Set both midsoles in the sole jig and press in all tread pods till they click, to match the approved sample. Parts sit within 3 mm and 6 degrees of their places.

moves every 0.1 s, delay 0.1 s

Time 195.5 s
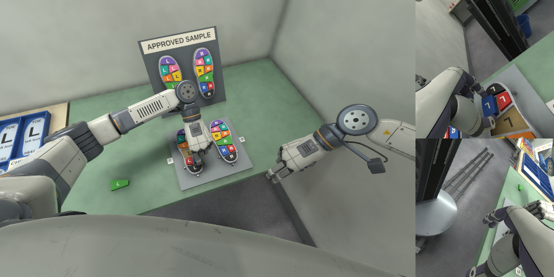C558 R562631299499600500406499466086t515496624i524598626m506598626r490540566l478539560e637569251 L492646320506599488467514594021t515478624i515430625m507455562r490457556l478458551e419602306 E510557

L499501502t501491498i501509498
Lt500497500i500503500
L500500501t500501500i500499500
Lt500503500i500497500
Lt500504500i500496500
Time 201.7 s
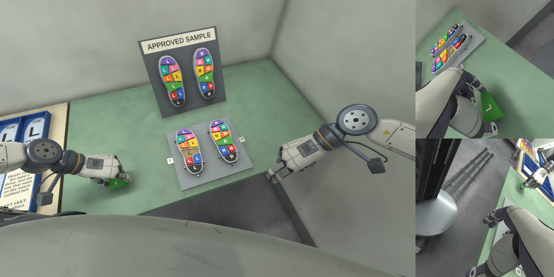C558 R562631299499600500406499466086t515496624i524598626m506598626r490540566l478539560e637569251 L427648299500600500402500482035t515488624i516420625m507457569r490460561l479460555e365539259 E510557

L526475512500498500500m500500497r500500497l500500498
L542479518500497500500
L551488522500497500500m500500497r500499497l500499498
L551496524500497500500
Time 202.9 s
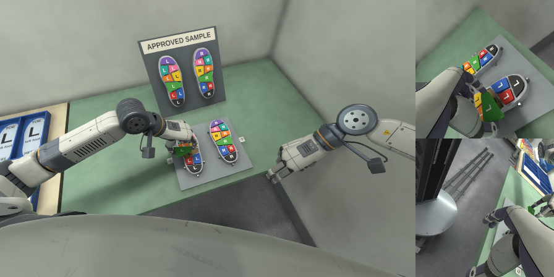C558 R562631299499600500406499466086t515496624i524598626m506598626r490540566l478539560e637569251 L483641325500600499405500470036t515489624i516420626m507455563r490458556l478458551e388602277 E510557

L508507503
L502503501
L500500500500499499500
hold
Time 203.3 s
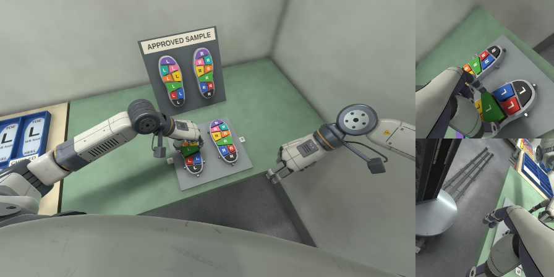C558 R562631299499600500406499466086t515496624i524598626m506598626r490540566l478539560e637569251 L486643326500600500405500470036t515489624i516420626m507455563r490458556l478458551e393606280 E510557

L500500500500500500500
hold
L500504500500500501500
L500508501499499501500
L500509501
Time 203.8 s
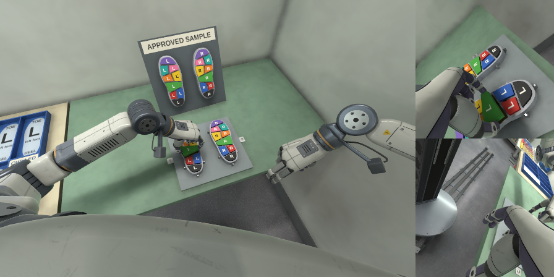C558 R562631299499600500406499466086t515496624i524598626m506598626r490540566l478539560e637569251 L486643326500600500405500469037t515489624i516420626m507455563r490458556l478458551e393606280 E510557

L500508500
L500505500
L500503500t501489499i500510499r500499500
L500502500t501495500i500504500
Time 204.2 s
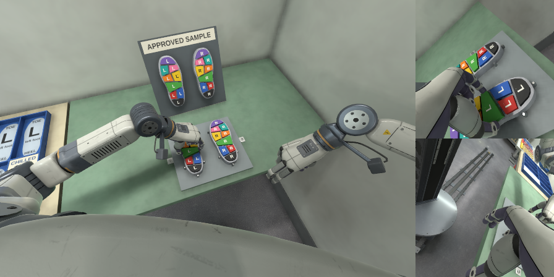C558 R562631299499600500406499467086t515496624i524598626m506598626r490540566l478539560e637569251 L486647327499600499405499468037t515489624i516419626m507455563r490458556l478458551e394607279 E510557

Lt500501500i500499500r500501500
Lt500503500i501497500r500501500
Lt500505500i501496500
Li500497500
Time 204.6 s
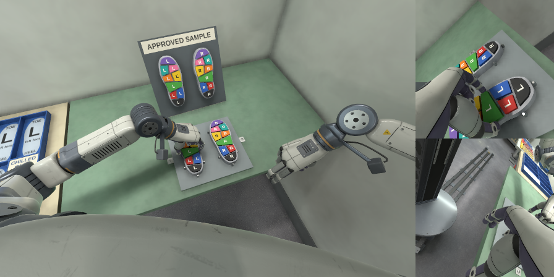C558 R562631299499600500406499467086t515496624i524598626m506598626r490540566l478539560e637569251 L486647327499600499405499468039t515491624i515417626m507455563r490458556l478458551e394607279 E510557

Lt500502500i500497500m500501503r500501502l500501501
Li499499500m500501507r500501506l501502505
Lm500502507r500500505l501501504
L500494500t500499500m500501507r500501503l501502504
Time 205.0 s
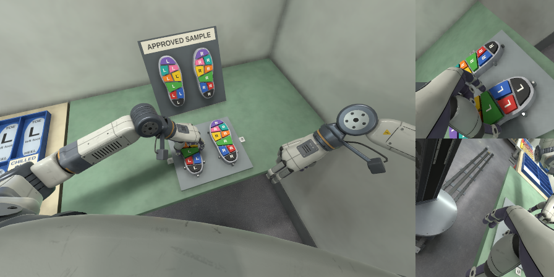C558 R562631299499600500406499467086t515496624i524598626m506598626r490540566l478539560e637569251 L486647327499600499405499468044t515494624i515414626m507456568r490459560l478460554e394607279 E510557

L500488500r500500502l501501504
L505488503501500498500m500499503r500500502l500501504
L512492506502500495500r500500502
L516497509503500494500r500500502
